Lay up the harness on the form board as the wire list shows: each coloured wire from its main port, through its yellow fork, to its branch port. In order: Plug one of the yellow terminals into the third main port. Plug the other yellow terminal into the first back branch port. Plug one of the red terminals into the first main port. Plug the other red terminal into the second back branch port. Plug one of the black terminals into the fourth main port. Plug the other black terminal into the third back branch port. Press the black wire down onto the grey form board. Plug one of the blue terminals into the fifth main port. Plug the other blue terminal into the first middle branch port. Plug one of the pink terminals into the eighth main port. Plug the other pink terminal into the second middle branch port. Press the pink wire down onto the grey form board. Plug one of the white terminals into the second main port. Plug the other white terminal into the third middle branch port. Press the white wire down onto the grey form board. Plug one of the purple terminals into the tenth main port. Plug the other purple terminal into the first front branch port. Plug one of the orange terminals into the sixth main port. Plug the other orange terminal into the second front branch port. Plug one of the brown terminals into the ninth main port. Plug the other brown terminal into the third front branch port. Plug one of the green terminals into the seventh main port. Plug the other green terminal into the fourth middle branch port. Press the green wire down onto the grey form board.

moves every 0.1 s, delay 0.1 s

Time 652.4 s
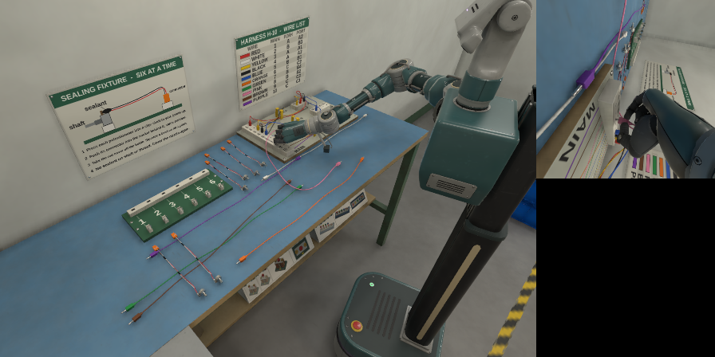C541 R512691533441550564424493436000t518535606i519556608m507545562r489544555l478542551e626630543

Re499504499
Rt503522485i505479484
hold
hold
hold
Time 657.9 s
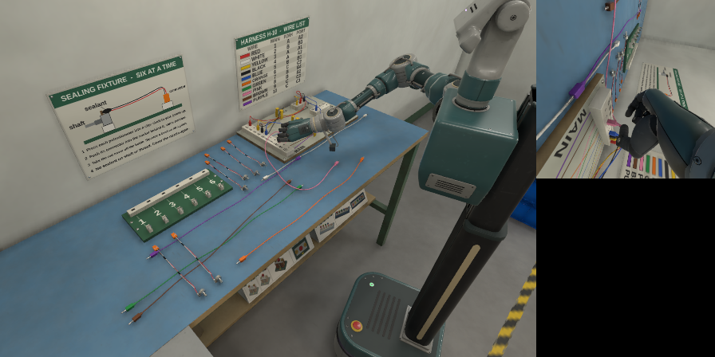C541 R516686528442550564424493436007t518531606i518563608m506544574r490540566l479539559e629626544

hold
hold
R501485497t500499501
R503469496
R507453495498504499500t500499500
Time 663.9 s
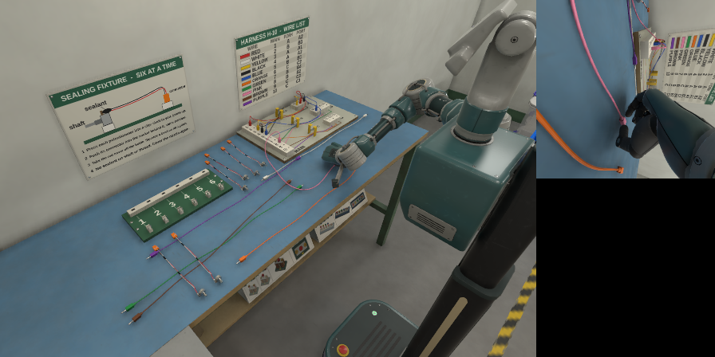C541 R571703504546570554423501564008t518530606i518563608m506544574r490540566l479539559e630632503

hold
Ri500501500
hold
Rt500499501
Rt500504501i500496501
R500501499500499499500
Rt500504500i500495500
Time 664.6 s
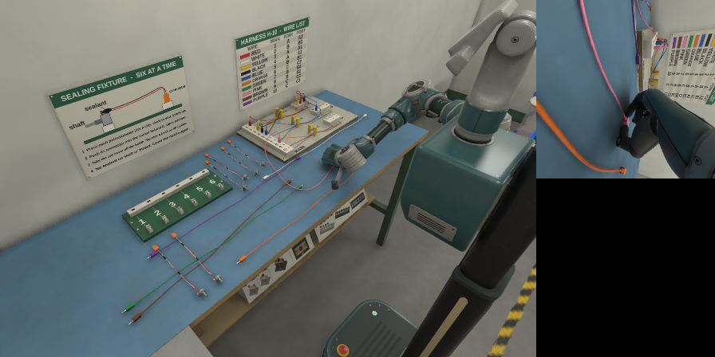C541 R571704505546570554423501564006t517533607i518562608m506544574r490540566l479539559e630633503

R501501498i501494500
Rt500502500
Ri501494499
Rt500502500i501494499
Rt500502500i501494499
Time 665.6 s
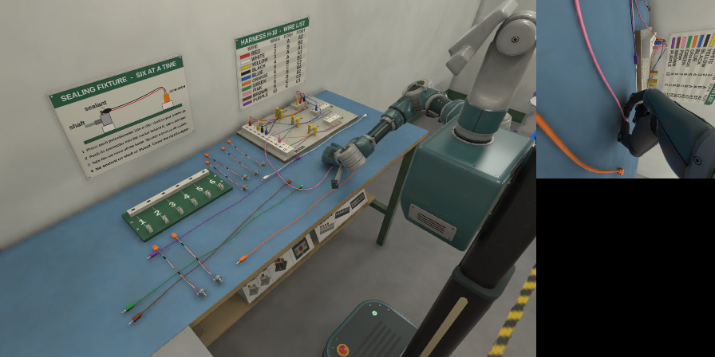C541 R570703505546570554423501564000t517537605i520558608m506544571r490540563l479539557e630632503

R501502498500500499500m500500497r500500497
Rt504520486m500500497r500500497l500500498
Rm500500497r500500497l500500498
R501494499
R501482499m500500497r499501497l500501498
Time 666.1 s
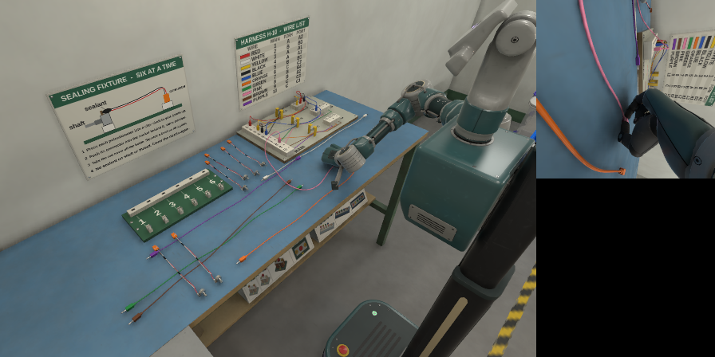C541 R571703504547570554423502564000t518537606i519557608m506544567r491540559l479540553e630632503

R500469499500501501500t502518488i504481487m500500497
R499461499499501501500t502514491i503484490r500501498l500501498
R498452499497503503500t501510494i502488493m500500497r500501498l500501498e509475504
R498442500494505505500t501508495i502490494m500501498e514470504
R499434500492507507500t501509495i501489493r500501499e518469503
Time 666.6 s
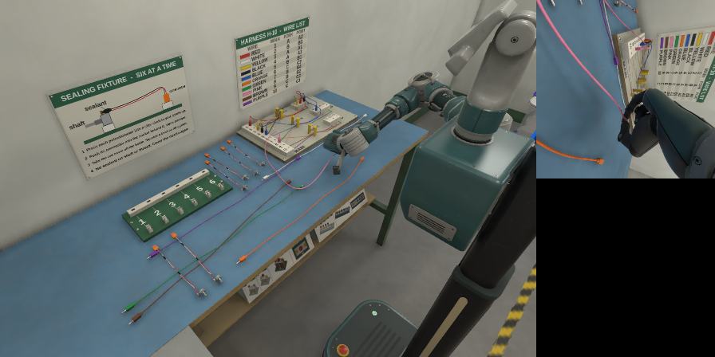C541 R570683504546574549426501567000t518537606i522556608m506544562r490542556l478542550e634622504

R500432499492508508500t501512493i499487491r499502500e518470502
R499432499492508508500t502514491i499485490
R498431498492508508500t503517489i497484489l500500501
R496433495491507508500t504519488i501481487e507469498
R493434490491506508500t504518489i503482488e502455495
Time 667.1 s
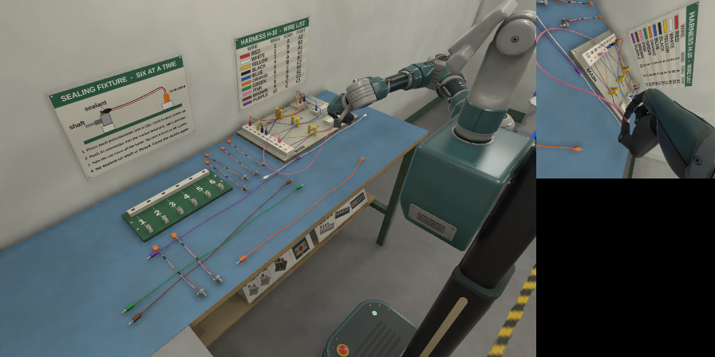C541 R569649503539587532435502576000t517537606i520556608m506545562r489543556l478542551e641607504

R489437482491505507500t504516490i503484489e497443491
R485440474490504507500t504512493i502488492m500501499r500500499l500500499e493442487
R480447466490503507500t503509495i502491494m500501500e488448485
R476453461490501507500e483455484
R473459456491500506500l501500500e476465485
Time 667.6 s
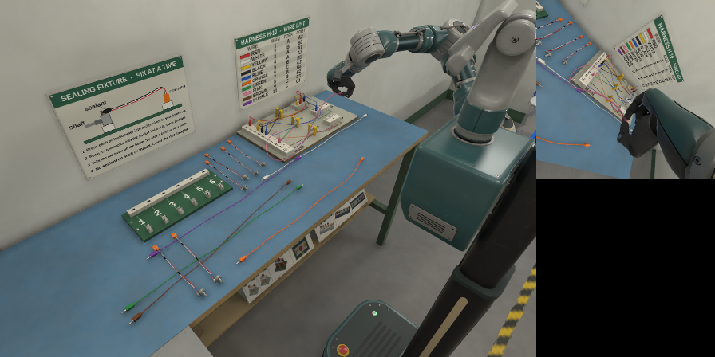C541 R560621490528595515439506579000t519536606i519556608m506546562r489543555l478542550e635581498

R472463453491499505500e474467483
R471466451492499505500i502491495m500499501e474468480
R471466451492499506500t501511494i502490494l500500501e474471480
R471466451491499506500t501509495i502491495e472478481
R471466452491499506500t501511494i502490494
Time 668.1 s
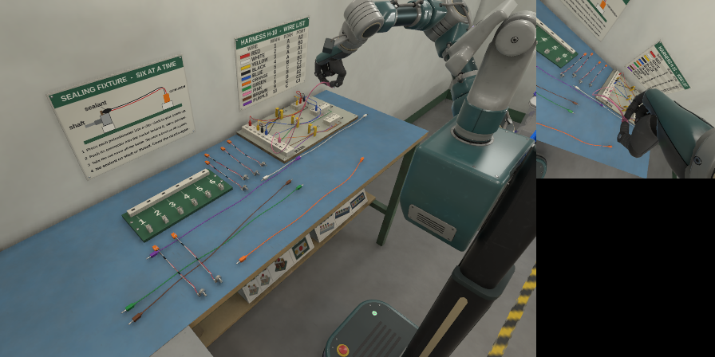C541 R544603466518598501437511577000t518536606i519556608m506545563r490543555l478542551e621565488

R474469456492499505500
R478474461493499505500t501509495i500491495
R485482473t502510495i500490494
R493491487498499502500t502509495
Ri500491495
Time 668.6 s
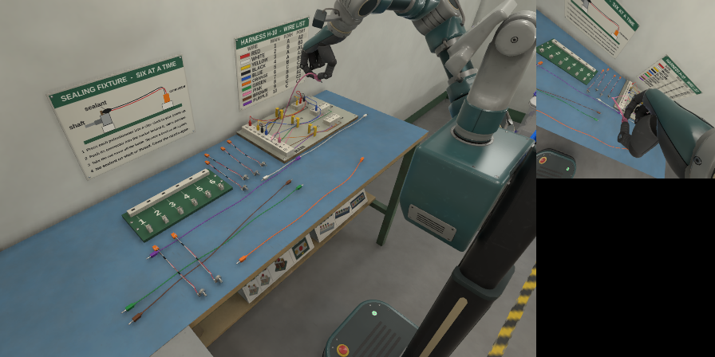C541 R534592450512599492435514575000t519536606i523556608m506545563r490543555l478542551e611559481

Ri497491494
hold
hold
hold
R500501498
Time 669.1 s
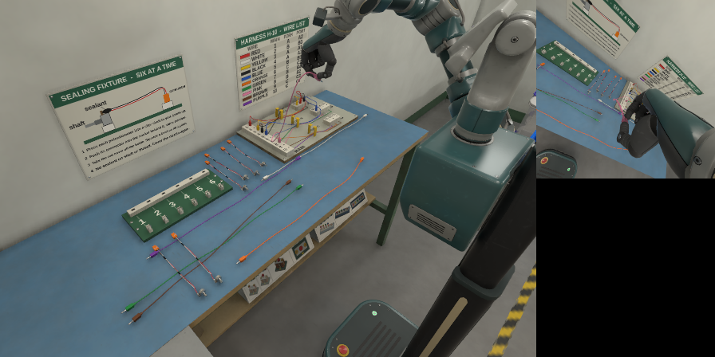C541 R534592451511599492435514575000t519536606i518556608m506545563r490543555l478542551e611560481

hold
hold
hold
hold
B502499499
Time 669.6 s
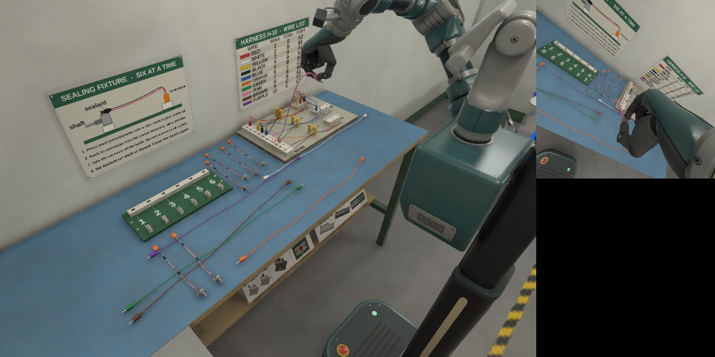C541 R534592451511599492435514575000t519536606i518556608m506545563r490543555l478542551e611560482

B507498495
B516496489
B526495483
B535493478
B542491473
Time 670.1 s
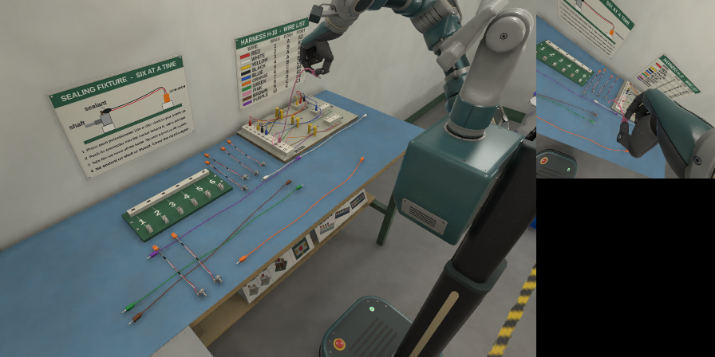C541 R533592462511599491438514577000t519536606i518556608m506545563r490543555l478542551e611560490

B548489468
B552488465
B554487463
B555487463
B554487464
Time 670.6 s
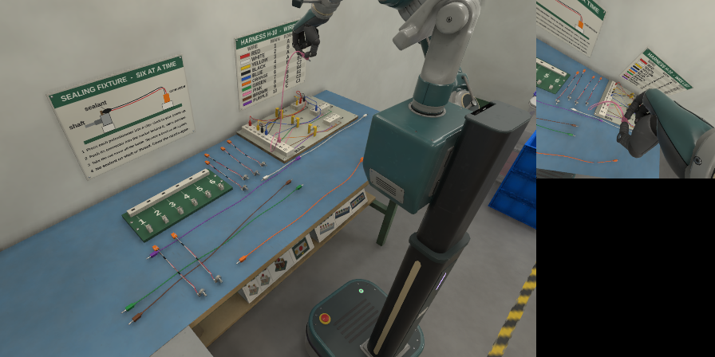C541 R530592495510599490448514584000t519536606i518556608m506545563r490543555l478542551e611560513

B552488465
B548489468
B543490471
B536492476
B528494481
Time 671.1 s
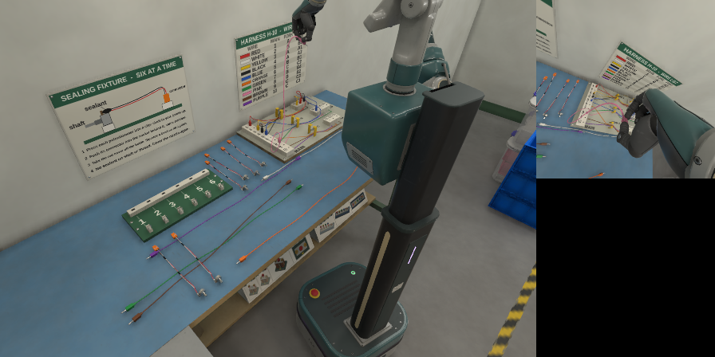C541 R532592525509599489457514589000t519536606i518556608m506545563r490543555l478542551e614560533

Rt500510495i502491495 B519496487
B509498494
hold
hold
hold
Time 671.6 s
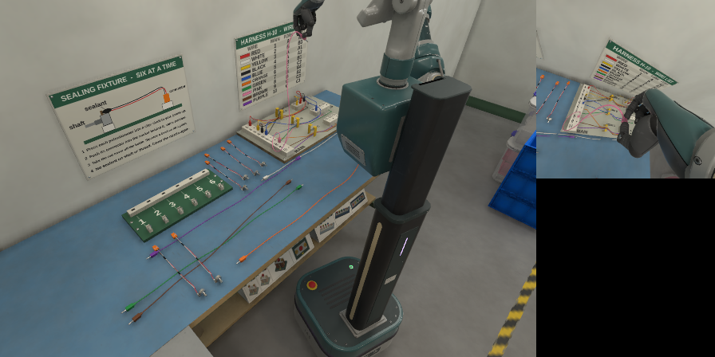C541 R532592530508599489459514590000t518536606i519557608m506545563r490543555l478542551e615560538

hold
hold
hold
hold
hold
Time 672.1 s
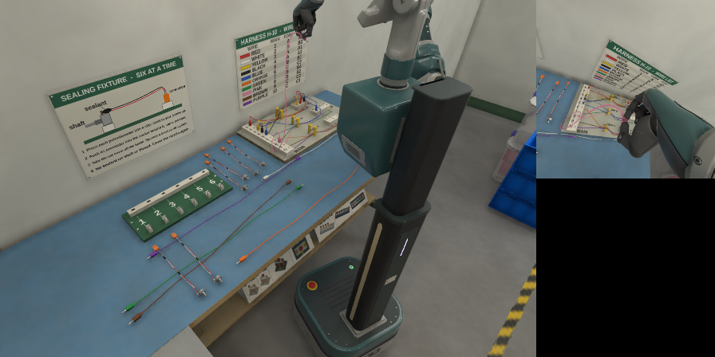C541 R532592531509599488459514590000t518536606i519557608m506545563r490543555l478542551e615560538

hold
hold
hold
hold
hold
R496488488498502502500
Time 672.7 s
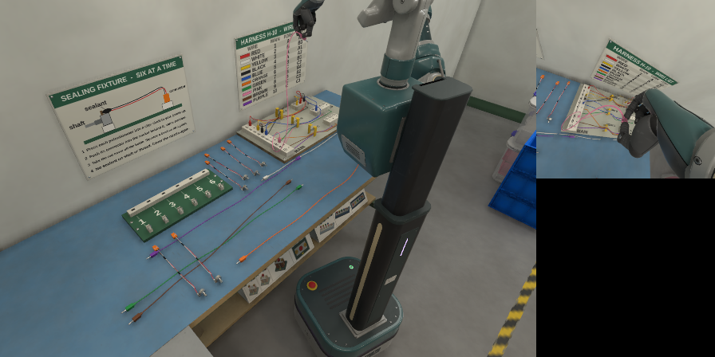C541 R532592531509599489459514590000t518536606i519557608m506545563r490543555l478542551e615560538

R492475477496503504500
R488462465494505506500
R486456460493506506500e490472471
R486452457492507507500e492468465
R487451460492507508500e495469462
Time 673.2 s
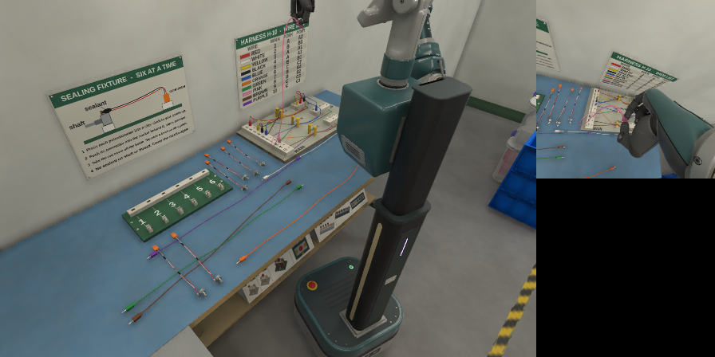C541 R526574515497598478466519592000t518536606i519557608m506545563r490543555l478542551e610549527

R488453477489509511500t501512493i502488492e498480474
R489456501486512513500t501511494i502489493e501492489
R495468532485512514500e508506509
R502483554487511512500e515515522
R512497564490509509500e521520528
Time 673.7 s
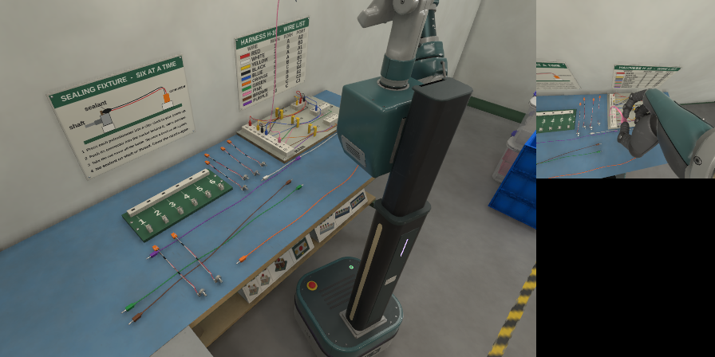C541 R522555519472588461477533592000t518536606i524556608m506545563r490543555l478542551e612546524

R518504563494506507500t501510495i496491494e523521527
R523510558497503504500t502510495e524521524
R526513555e523520521
R527516555e521520518
R528517556
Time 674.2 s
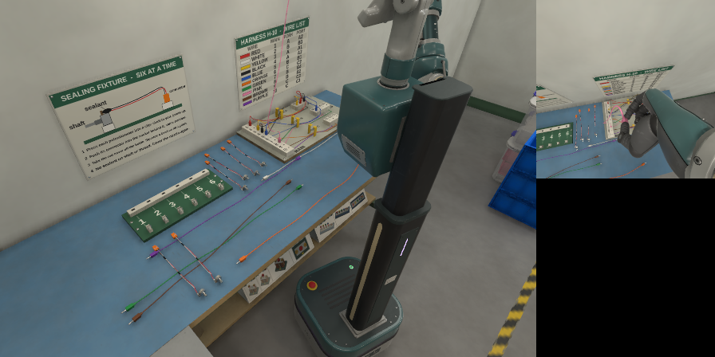C541 R534560550465583457480538590000t518536606i518557608m506545563r490543555l478542551e624557535

R528519555
R529521554
R529525551t502512493i503488493
R529529549t501511494i502489494e518521512
R529534546e519521511
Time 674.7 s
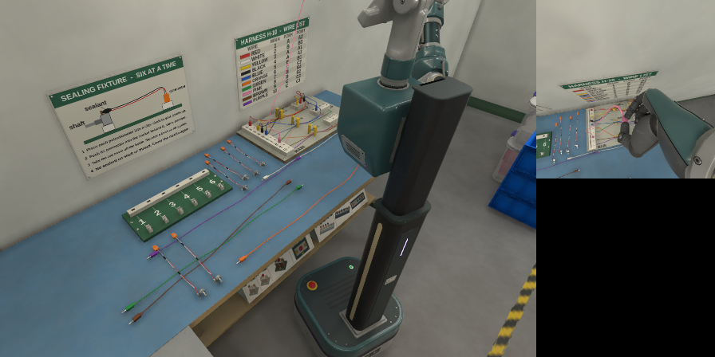C541 R549573577465583457480538590000t518536606i518556608m506545563r490543555l478542551e632568542

R528537544e518524511
R528541541t502513493i503487492e517529512
R528542539t502511494i502490493
R528543538i502490494
R528543538501500499500
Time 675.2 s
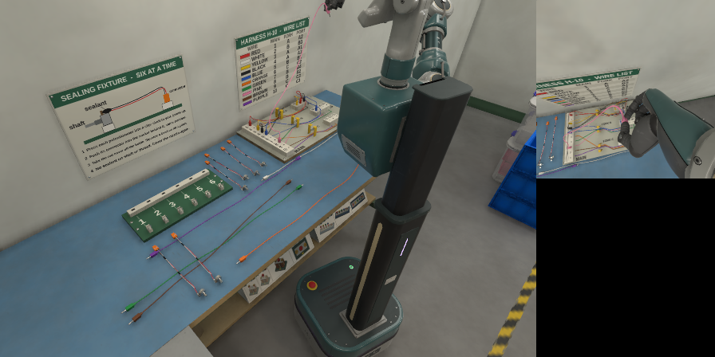C541 R564593599464583457480538590000t518537606i519556608m506545563r490543555l478542551e641581547

R528544538t502509495i502491495
R527543537t502512494i503489493
R524538532t502514492i503487491
R520530525t502516490i503485490
R511517514t502518488i504483488
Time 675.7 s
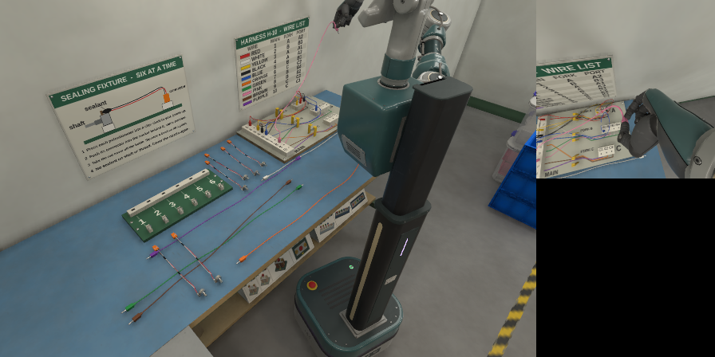C541 R577614616465583457480538590000t518536606i519556608m506545563r490543555l478542551e644592550

R504506504t502516490i503485490
Rt502514492i503486491
R499499497501501500500t502510495i502490494m500501499l501500500
Rt501509495i502491494
hold
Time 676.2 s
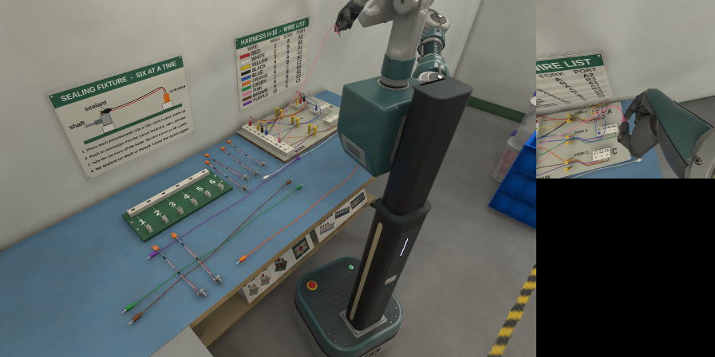C541 R578615618465584458481537591000t518536606i520556608m506546562r490543555l478542551e644593550

hold
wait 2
R499498498
hold
R500498498
hold
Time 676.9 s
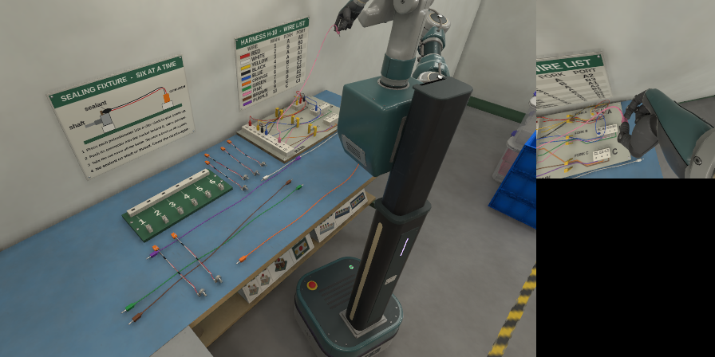C541 R578615618465584458481537591000t518536606i519557608m506546562r490543555l478542551e644592550

R500499498
hold
R503500495e504499499
R510501489e515500495
R518501483
R521502479
R522502479
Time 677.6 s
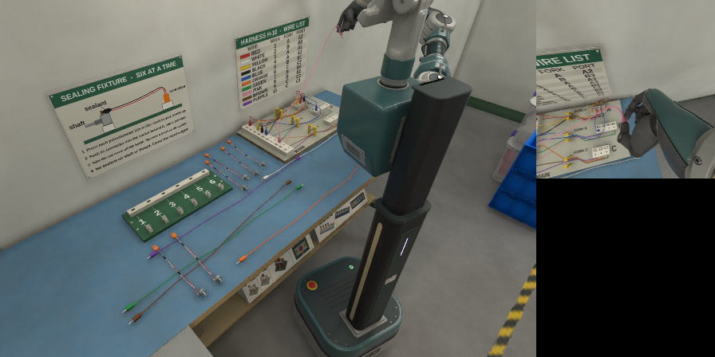C541 R583616613465584458481537591000t518536606i519557608m506546562r490543555l478542551e653593547

R521503479
R521502480
R519502481
R515501486
R507501492
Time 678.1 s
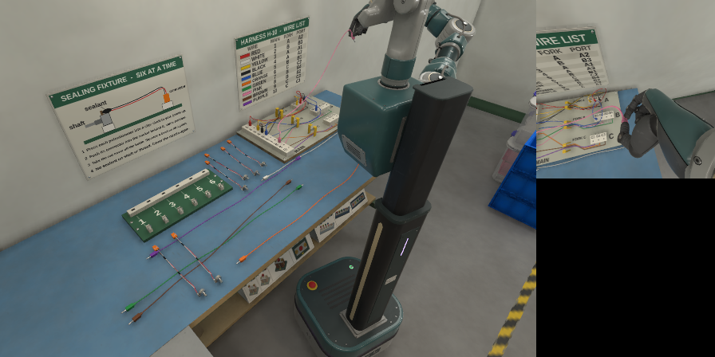C541 R594617604465584458481537591000t518536606i519557608m506546562r490543555l478542551e665597541

hold
hold
hold
hold
hold
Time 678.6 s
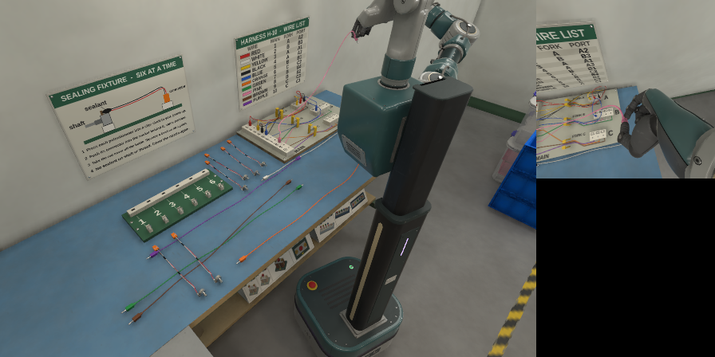C541 R595618603465584458481537591000t518536606i519557608m506546562r490543555l478542551e666597541

hold
hold
hold
hold
R500505498
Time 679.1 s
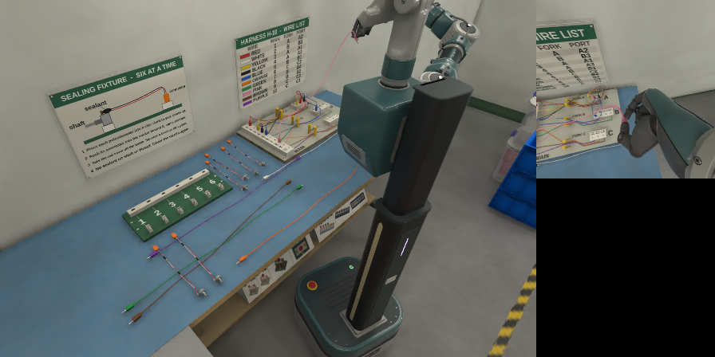C541 R595618603465584458481537591000t518536606i519557608m506546562r490543555l478542551e666597541

R500511498
R500516498
R500514498e505502497
R500509498e503500498
Re501502500
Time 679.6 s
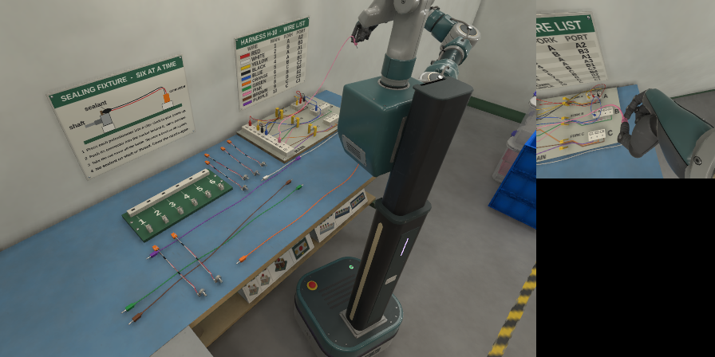C541 R595624603465584458481537591000t518536606i519557608m506546562r490543555l478542551e668599540

hold
hold
hold
hold
R496500502
R492500505
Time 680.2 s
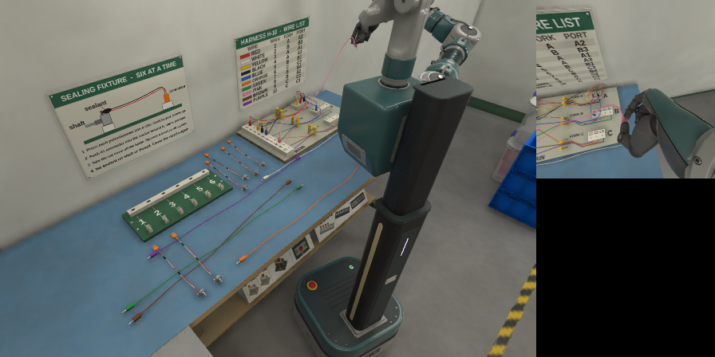C541 R595624603465584458481537591000t518536606i519557608m506546562r490543555l478542551e667599540

R489500508
R489499508
R493499504
hold
hold
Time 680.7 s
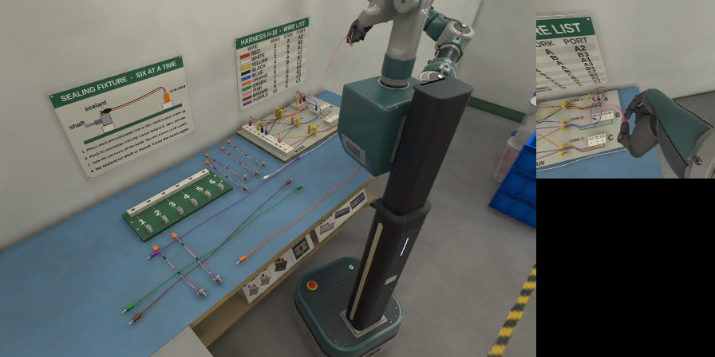C541 R591624607465584458481538591000t518536606i519557608m506546562r490543555l478542551e663598543

hold
hold
hold
hold
hold
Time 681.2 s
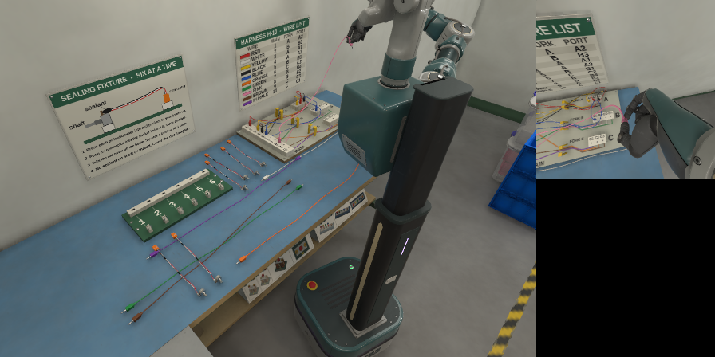C541 R591624607465584458481537591000t518536606i519557608m506546562r490543555l478542551e663598543

hold
hold
R487496500
R474493501
R464491502e475491511
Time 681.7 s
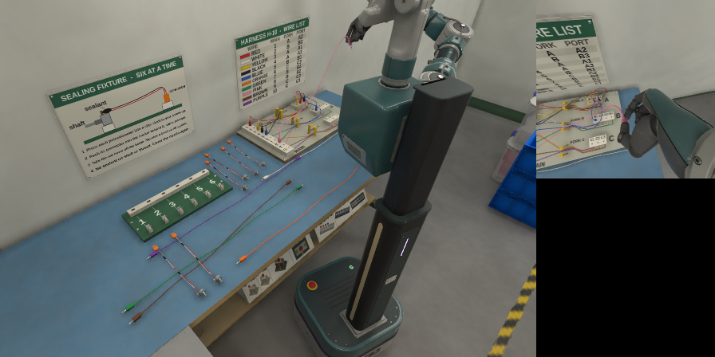C541 R587623607465584458481537591000t518536606i519557608m506546562r490543555l478542551e660597545

R463491502e473490511
R464490502e472490510
R465490502e471492509
R465490502e469492509
R465490501t502510495i501490494m500499501e469493508
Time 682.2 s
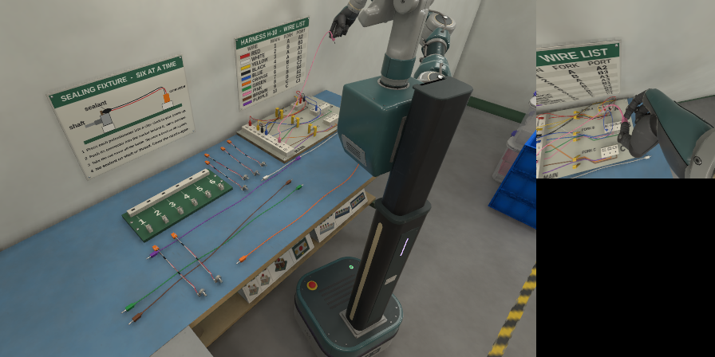C541 R569618610465584458481537591000t518536606i519557608m506546562r490543555l478542551e646592550

R465490501e468493507
R465491501e467494506
R465491502e464494505
R464490502e463494503
R464490502e460494502
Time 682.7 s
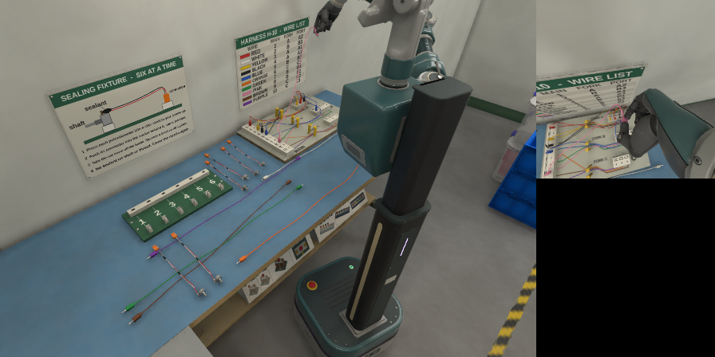C541 R551614612465584458481538591000t519536606i518557608m506545563r490543555l478542551e628589553

R465490501e460494500
R466491501e458495498
R469492501e459495497
R479495500
hold
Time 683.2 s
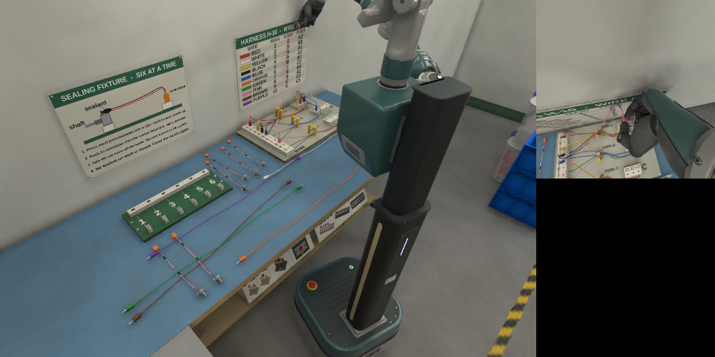C541 R537610613465584458482538591000t519535606i519556608m506545563r490543555l478542551e611586552

Rt500513493i502488492
Rt501515491i503486491
Rt501518489i503485489
Rt502520487i502483486
Rt502522485i504481484
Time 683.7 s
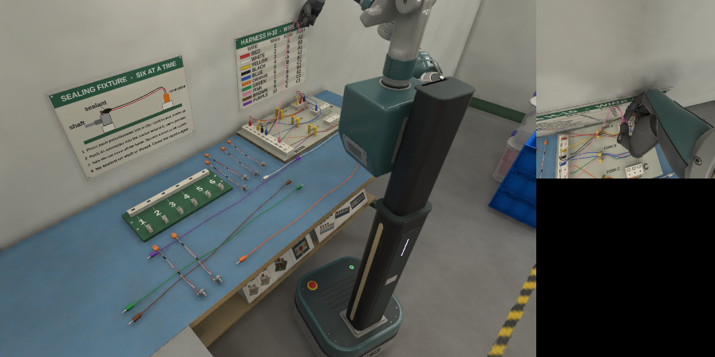C541 R536610613464584459483537591000t518535607i519555609m506545563r490543555l478542551e610586552

R496500499500497500500t503523484
hold
R502498495
R513496489
R526495482
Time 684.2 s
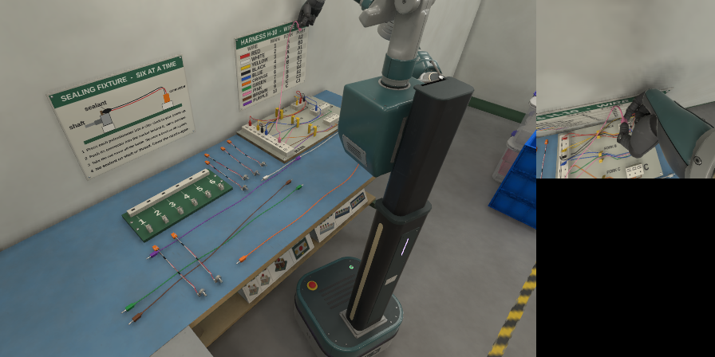C541 R537610612465584458481537591000t518535607i519555609m506545563r490543555l478542551e614586552

R535493478t502519487i504483486m500500499
R537492477t501518488
R534493478t502520486i504482485
R532494479t502522484i505480483e538500493
R531494479m500500501
